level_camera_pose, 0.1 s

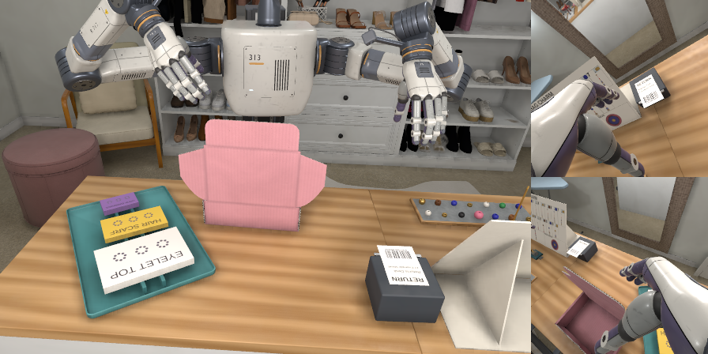R -135 250 832, 58 78 24, 21 14 -97, 96, tips 15 -12 123, 21 106 124, 4 106 125, -13 107 122, -28 104 102. L 314 326 767, 0 100 0, -8 0 100, 96, tips 15 12 123, 21 -106 124, 4 -106 125, -13 -107 122, -28 -104 102. Base. Camera 629, 1 51 86, 100 -2 0
R466562458558578524521514403096t500500500i500500500m500500500r500500500l500500500 L578581442500600500492500600096t500500500i500500500m500500500r500500500l500500500 B500500500

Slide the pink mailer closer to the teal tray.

R477558463550582526525515404096 L579581442500600500492500600096
